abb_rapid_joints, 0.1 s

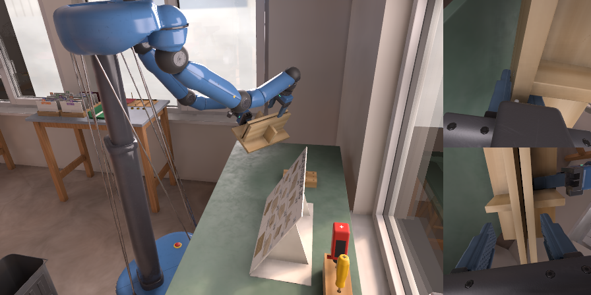R joints -10 45 59 28 -104 5, 652 -8 1045, -9 44 -89, -18 87 45, 63. L joints 12 27 50 60 -85 -12, 602 125 901, 14 -86 -50, 9 -49 87, 20. Torso joints 764. Base. Camera -248 -1307 1648, 37 81 -46, 90 -44 -6
T_ROB_R: MoveAbsJ [-10.3,45.4,59.4,27.9,-103.8,5.4], vmax, fine, tool0;
T_ROB_R: g_MoveTo 63.1;
T_ROB_L: MoveAbsJ [11.6,27.1,49.7,60.4,-85.3,-12.0], vmax, fine, tool0;
T_ROB_L: g_MoveTo 19.7;
Set_torso [764.1];
Set_base [0.0,0.0,0.0];

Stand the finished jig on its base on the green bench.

T_ROB_R: MoveAbsJ [-11.8,44.0,61.5,28.7,-102.3,9.4], vmax, fine, tool0;
T_ROB_L: MoveAbsJ [11.9,26.7,50.0,62.0,-85.6,-12.9], vmax, fine, tool0;
T_ROB_L: g_MoveTo 0.0;
Set_base [0.1,0.0,0.0];
